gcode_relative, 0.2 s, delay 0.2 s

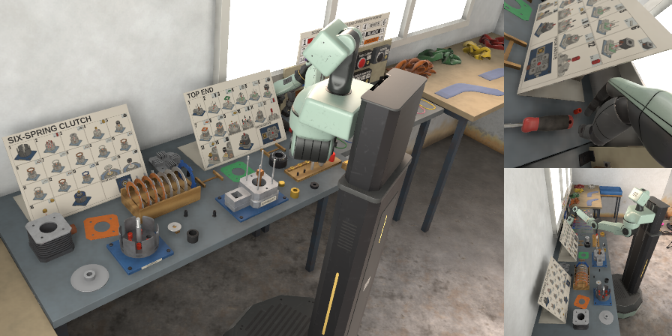R 510 -614 73, 11 -18 -98, 82 58 -1, 10, tips 20 36 148, 21 77 149, 8 53 88, -13 49 79. Base. Camera -424 1201 1178, 41 -71 -58, -84 -54 8

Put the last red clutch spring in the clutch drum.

G91 G1 X10.6 Y9.3 Z-6.3 A-0.3 B0.0 C0.7 S9.3
